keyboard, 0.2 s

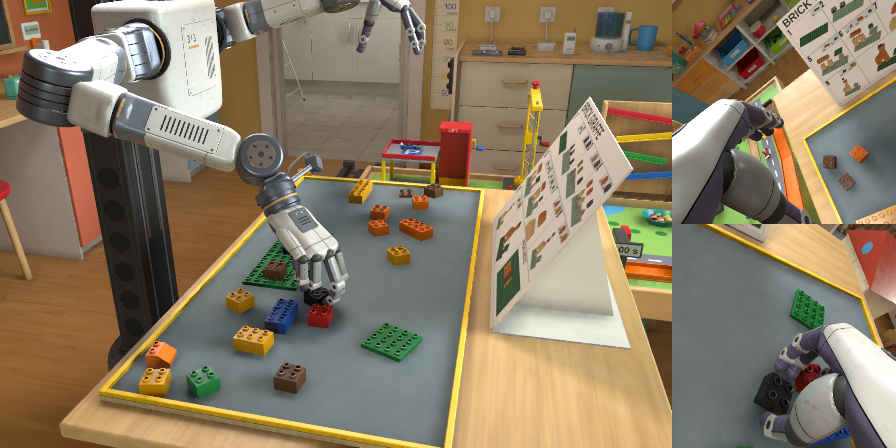R -36 486 845, 0 100 0, 73 0 -68, 43, tips 15 18 125, 24 76 125, 6 75 126, -10 40 66, -21 39 60. L 106 180 1301, 0 100 0, -97 0 25, 96, tips 15 12 123, 21 -106 124, 4 -106 125, -13 -107 122, -28 -104 102. Camera 517, -1 40 91, 100 1 0

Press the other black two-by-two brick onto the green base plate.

R> d1 s1 x11 thumb 0 1 0 index 0 -1 0 middle 0 -1 0
